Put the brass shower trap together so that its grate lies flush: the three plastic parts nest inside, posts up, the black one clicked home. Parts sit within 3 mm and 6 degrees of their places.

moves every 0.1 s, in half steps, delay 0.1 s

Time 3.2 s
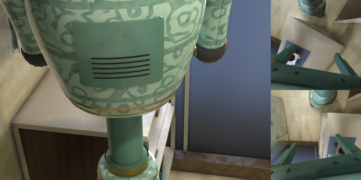C533 R525685589500600500400500493110e543641520 L444682589500600499400500494110e430639520

hold
B500499501
B499497505
B499494509
B498491514
B498488518
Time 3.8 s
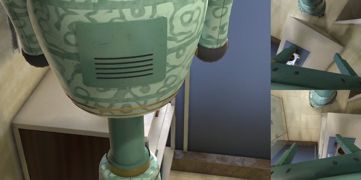C533 R525685590500600500400500491110e544641520 L444682588500600499400500492110e431639519

B497486523
B497483527
B496480531
B496477535
B496475540
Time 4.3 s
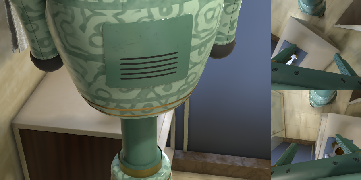C533 R525685592500600500402500481110e550641525 L444682582500600499402500482110e437639513

B496472544
B495470547
B494468550
B494466553
B495463557
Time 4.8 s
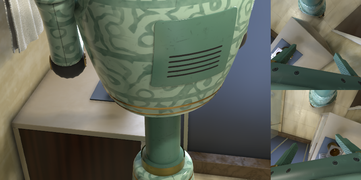C533 R523685597500600500407500464110e560641535 L446682573501600499406500465110e451639503

B494461560
B494460562
R501500501 B494459564
B494457567
B493456569
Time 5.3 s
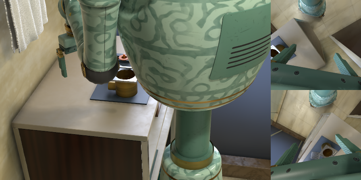C533 R521685603500600500418500443110e571641551 L451682561501600499417500444110e472639495

B493455570
B494454572
B494453573
B493452573
B493452574
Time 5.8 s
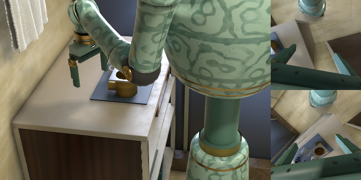C533 R516685608500600500434500424110e578641572 L459682550501600500434500425110e498639491

B493452575
B493452575
B493452574
B494453573
B494453572
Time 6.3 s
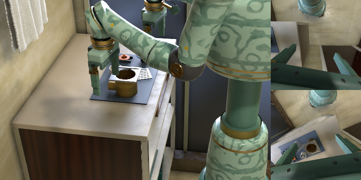C533 R509685613500600500461500408110e579641595 L473682540501600500460500408110e525639495

B494454572
B493455570
B493456568
B494457566
B494459564
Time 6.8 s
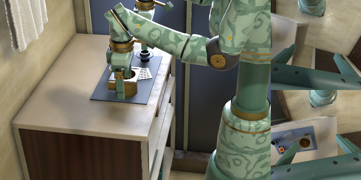C533 R502685615500600500487500401110e574641617 L487682535501600500487500401110e549639506

B494461562
B494462559
B495464556
B495466553
B495468550
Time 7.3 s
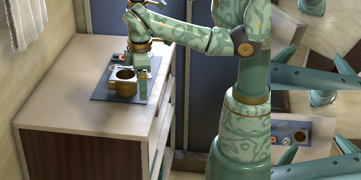C533 R496685615500600500508500400110e565641634 L498682533501600500507500400110e567639520

B495470546
B495473542
B495476538
B496478535
B497480531
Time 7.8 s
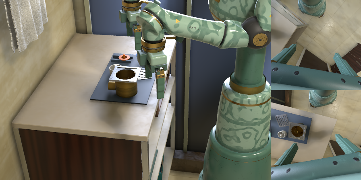C533 R491685614500600500527500404110e556641644 L508682534501600500526500403110e578639533

B497483526
B497486521
B498489517
B499492513
B499495508
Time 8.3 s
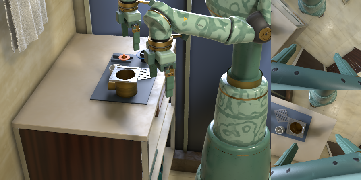C533 R489685613500600500535500406110e550641650 L512682536501600500534500406110e582639541

hold
hold
hold
R500504500 L500504500
R500514500e500516500 L500514500e500516500
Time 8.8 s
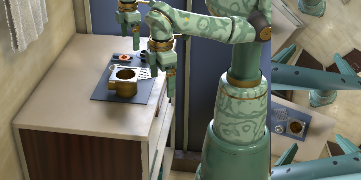C533 R488685613500600500536500407110e550641651 L513683535501600500535500406110e583639542

R500526500e501530499 L501526501e500530503
R501538501e501538499 L501538501e501540501
R500546500e500540503 L500546500e501540496
R500548500e499540504 L501550499e501542496
R500542500e500540503 L500544500e501540499
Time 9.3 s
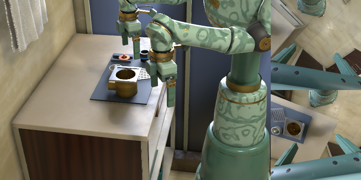C533 R488695613500600500536500407110e550649651 L513693535501600500535500406110e583647541

R500538500e500540500 L500538500e500540500
R501538501e500540500 L500538500e500540500
R500540500e500540500 L500538500e500540500
R500542500e500540500 L501540501e500540500
R500540500e500540500 L500540500e501540499
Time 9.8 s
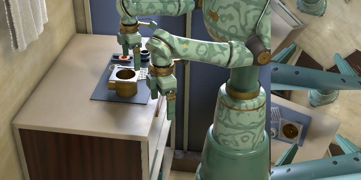C533 R488707613500600500536500407110e549660651 L513704535501600500535500406110e583658541

R503538500e500540500 L500540500e500540500
R503538500e500540500 L500538500e500540500
R500536500e500540500 L501536501e499540501
R500538500e500540500 L501538499e500540500
R500540500e500540500 L501540499e500540500
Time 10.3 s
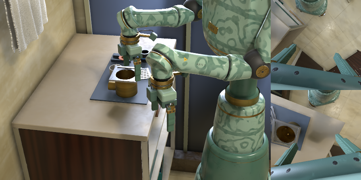C533 R488718613500600500536500407110e549671651 L513715536501600500535500406110e583669541

R500540500e500540500 L500538500e500540500
R500532500e500540497 L501532501e499540504
R500520500e501538493 L501522501e498536509
R500510500e503520494 L500510500e497520506
hold
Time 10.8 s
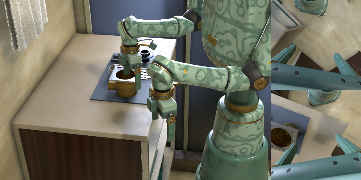C533 R488726613500600500536500407110e550682651 L513724535501600500535500406110e583680542

L500500500
hold
R501500501
R501500501500500500460
R497500516500502500460
R489500536500504500460
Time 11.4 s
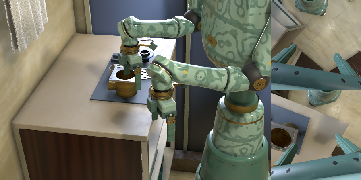C533 R488726613500600500536500407098e550683650 L513724535501600500535500406110e583681542

R482500562500506500464
R477498585500506500500
R474498598500506500500
R471498601500508500500
R470498599500508500500
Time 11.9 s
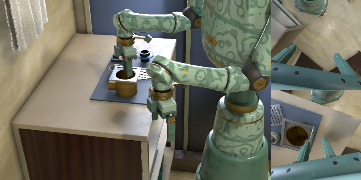C533 R483726632500600500531500405035e549683660 L513724535501600500535500406110e583681542

R471500601501508501500
R473502599501508501500
R473506599500508500500
R471518598500508500500
R472532593501508501500
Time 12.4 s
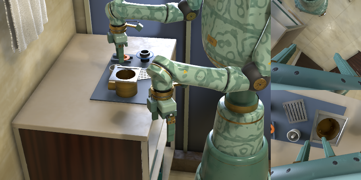C533 R475727659500600500523500403035e545680674 L513724535501600500535500406110e583681542

R473542589501508501500
R476550581501508501500
R485548559501508501500
R492542533501506501500
R496526513
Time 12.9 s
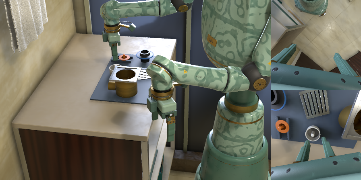C533 R468739682501600500516500401035e540675684 L513724536501600500535500406110e583681542

hold
hold
R501500499
hold
R501506499
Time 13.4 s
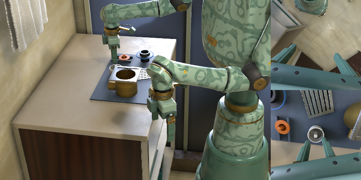C533 R468743683500600500515500401035e539675684 L513724535501600500535500406110e583681542

R503518500
R504526501
R504530501
R503528500
R503524500
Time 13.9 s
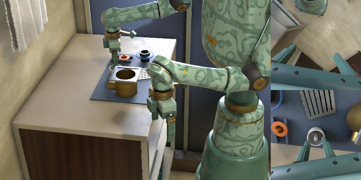C533 R469748683500600500515500401035e539675684 L513724535501600500535500406110e583681542

R500516500
R500506500
hold
hold
R501500501500502500466
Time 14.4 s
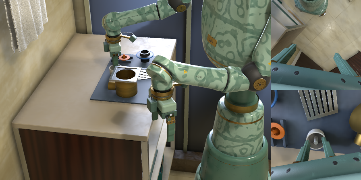C533 R469752683500600500515500401035e538675683 L513724535501600500535500406110e583681542

hold
hold
hold
R500492497
R501472493
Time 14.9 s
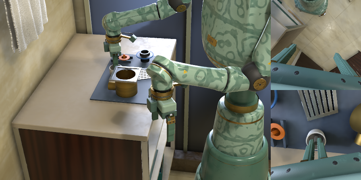C533 R469752683500600500514500401010e538675683 L513724535501600500535500406110e583681542

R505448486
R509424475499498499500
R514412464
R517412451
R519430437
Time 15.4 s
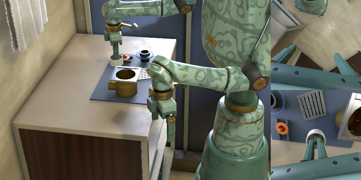C533 R471734677500600500515500401010e543676683 L513724535501600500535500406110e583681542

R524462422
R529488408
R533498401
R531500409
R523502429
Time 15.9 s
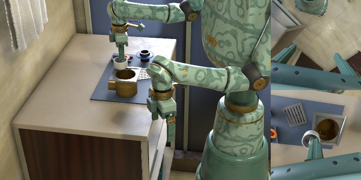C533 R477726656500600500515500401000e547681672 L513724535501600500535500406110e583681542

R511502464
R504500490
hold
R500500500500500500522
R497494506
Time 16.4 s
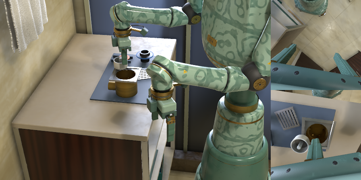C533 R481726647500600500515500401000e549682667 L513724536501600500535500406110e583681542

R495484517
R488482535
R480490552
R480496555
R485498543
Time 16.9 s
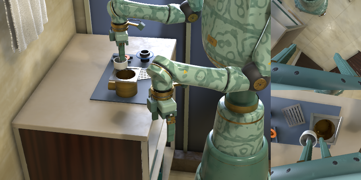C533 R477724656500600500515500401022e547681670 L513724535501600500535500406110e583681542

R491498525
R498498509
R500498503
hold
hold
R500506500
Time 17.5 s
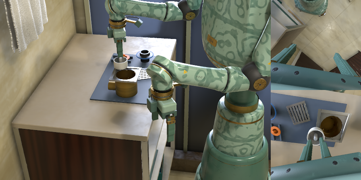C533 R476723660500600500515500401022e546680673 L513724535501600500535500406110e583681542

R501516501
R501520501
R501518501
R500514500
R500514500
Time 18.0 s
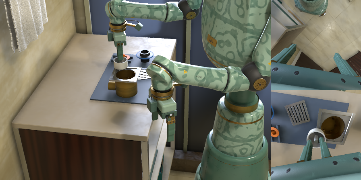C533 R476728661500600500515500401022e546680674 L513724535501600500535500406110e583681542

R500510500
R501504499
hold
hold
R500500500500500500478
hold
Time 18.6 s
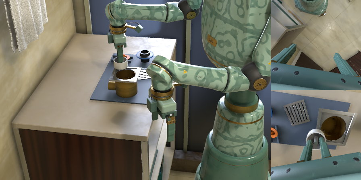C533 R476729660500600500515500401022e546680675 L513724535501600500535500406110e583681542

hold
hold
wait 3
R504490496
R505478488
R513478468
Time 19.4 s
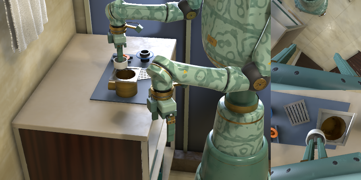C533 R476729660500600500515500401011e546680674 L513724535501600500535500406110e583681542

R521488444
R522498437
R517500448
R511500467
hold
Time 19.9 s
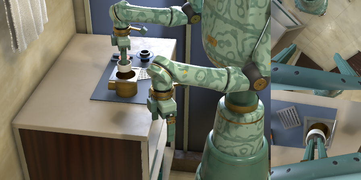C533 R480726647500600501515501401011e549682667 L513724535501600500535500406110e583681542

hold
hold
R501502501
R500514500
R500532500
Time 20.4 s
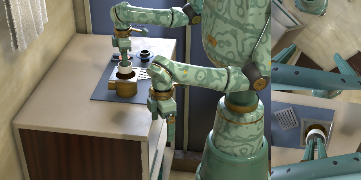C533 R481726646500600500515500401011e549682666 L513724535501600500535500406110e583681542

R499554501
R500572500
R501570501
R501558501499500501500
R500542500
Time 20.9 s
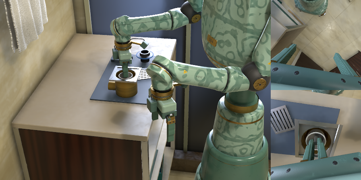C533 R481741646501600500515500401011e549682669 L513724535501600500535500406110e583681542

R500528500
R501522501
R501518501
R500510500
hold
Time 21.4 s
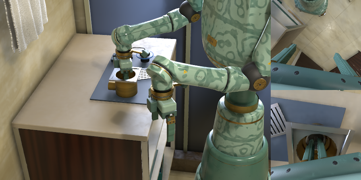C533 R481750646500600500515500401011e548681670 L513724535501600500535500406110e583681542

hold
R500502500500500500513
hold
R500500500
hold
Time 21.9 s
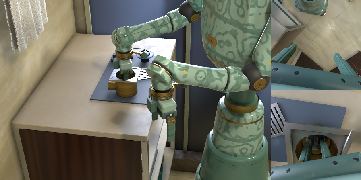C533 R481751646500600500515500401024e548681670 L513724535501600500535500406110e583681542

R500488500
R500468500
R501444499
R501422499
R506424514
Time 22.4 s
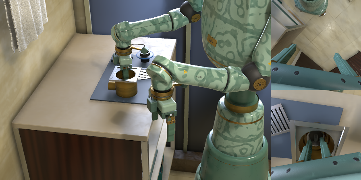C533 R481744646500600500515500401024e549682670 L513724535501600500535500406110e583681542

R513446536
R520470561
R528488585
R532498599
R532500602
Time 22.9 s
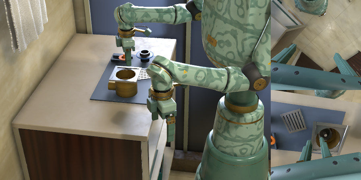C533 R485731659500600500515500401024e555681676 L513724535501600501535500406110e583681542

R531504598
R531514598
R531524598500500500500
R530530595
R530534595
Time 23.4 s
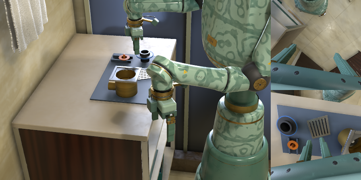C533 R493735686500600500515500401024e565676691 L513724535501600500535500406110e583681542

R529534593
R524528581
R519522560
R513512536
R506504514
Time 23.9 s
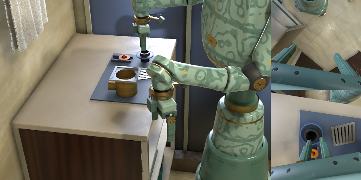C533 R501743709500600499515499401024e570671699 L513724536501600500535500406110e583681542

hold
hold
hold
hold
R503506500500500500540
R504512501
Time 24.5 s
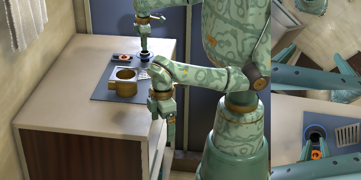C533 R501744711500600500515500401024e570671700 L513724535501600500535500406110e583681542

R503516503
R501518501
R501516501
R501514501
R500512500
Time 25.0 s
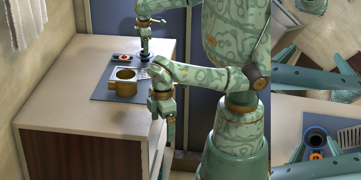C533 R502748711501600500515500401064e569671699 L513724535501600500535500406110e583681542

R499510499
R500506500
hold
hold
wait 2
R500498500501500501460
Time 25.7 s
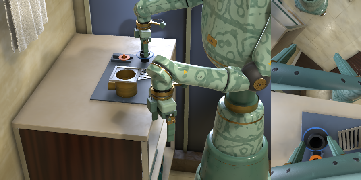C533 R502751711500600500515500401064e569672698 L513724535501600500535500406110e583681542

R500498500501500501460
R503500500500500500460
R503500500500500500490
R500492494500500500490
R495478485500500500490
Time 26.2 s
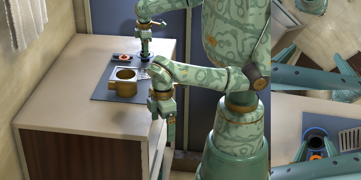C533 R502750711500600500515500401047e569672698 L513724535501600500535500406110e583681542

R488460465
R481448443499500499500
R478442426e493512481
R475442421e487516475
R474446418
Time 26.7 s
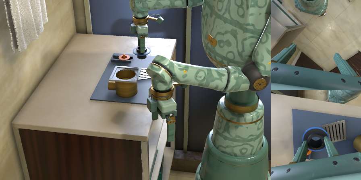C533 R498738697500600500515500401047e570673696 L513724535501600500535500406110e583681542

R473450414
R473458411
R471466409
R470476405e458520448
R469486402e457520440
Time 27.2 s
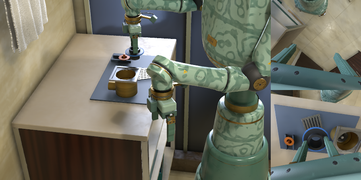C533 R490726673500600500515500401047e562677689 L513724535501600500535500406110e583681542

R470492405e457516440
R470498408
R473500419
R481500440
R490500464
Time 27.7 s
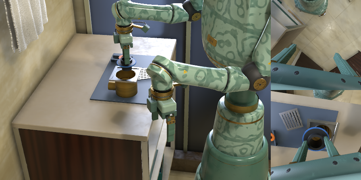C533 R482724649500600500515500401047e550681673 L513724535501600500535500406110e583681542

R498498485
R500498497
hold
hold
R501520501
R501540501
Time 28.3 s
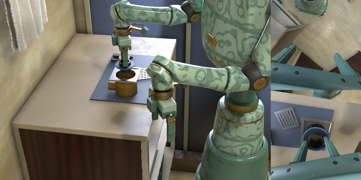C533 R481724646500600500515500401047e548681670 L513724535501600500535500406110e583681542

R500548503
R500548503
R500544500
R500540500
R500540500
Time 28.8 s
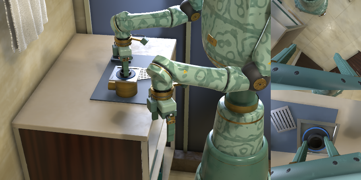C533 R481737646500600500515500401047e548681672 L513724535501600500535500406110e583681542

R501540501
R501532501
R500522500
R500520503
R500528503
